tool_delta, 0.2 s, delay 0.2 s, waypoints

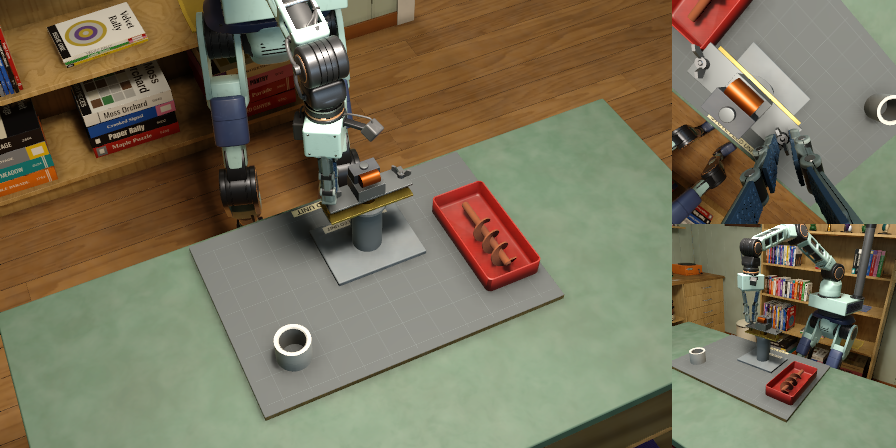R -48 1186 1075, 1 100 0, -11 0 -99, 17. Base. Camera 1388, -2 77 64, 100 3 0

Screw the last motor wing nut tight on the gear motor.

R499500485500500500483 B501499500
